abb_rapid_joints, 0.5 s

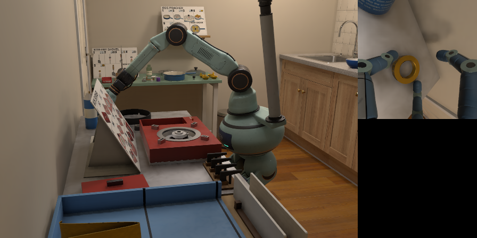R joints 26 40 86 83 20 -38, 658 -249 36, 69 -1 -73, 36 -87 35, 75, tips 0 -46 147, 40 23 147, -39 23 147. Torso joints 180. Base. Camera 806 1535 535, -31 -91 -29, -95 32 0
MoveAbsJ [25.6,39.8,86.0,83.0,20.3,-37.9], vmax, fine, tool0;
g_MoveTo 75.0;
Set_thumb [0.0,-45.7,146.8];
Set_index [39.6,22.6,146.8];
Set_middle [-39.2,22.7,147.0];
Set_torso [180.0];
Set_base [0.0,0.0,0.0];

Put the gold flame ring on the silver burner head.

MoveAbsJ [25.4,41.1,84.8,83.6,20.1,-38.3], vmax, fine, tool0;
g_MoveTo 58.7;
Set_thumb [0.0,-39.8,146.6];
Set_index [30.6,17.6,146.8];
Set_middle [-30.1,17.7,147.0];
Set_base [0.1,0.1,0.0];
